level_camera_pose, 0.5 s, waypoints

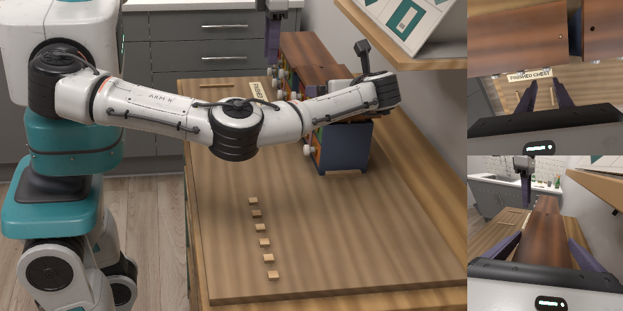R 244 545 1210, -12 40 91, 99 0 13, 123. L 106 558 1445, -1 100 0, 13 0 -99, 42. Base. Camera 724, 1 51 86, 100 -2 0
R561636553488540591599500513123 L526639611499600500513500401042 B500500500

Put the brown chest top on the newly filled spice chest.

R561638553488540591599500513113 L526639611501600501513501401042
